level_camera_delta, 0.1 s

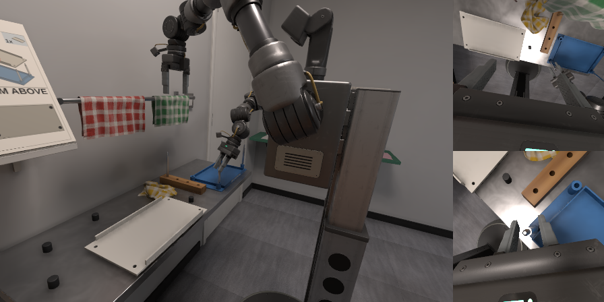R -13 369 989, -46 84 -28, -52 0 85, 35. L -188 27 870, 0 100 0, 40 0 92, 110. Base. Camera 487, 2 28 96, 100 -7 0

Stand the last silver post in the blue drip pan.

R497457502505503493500 L500500499500500500500 B500500500
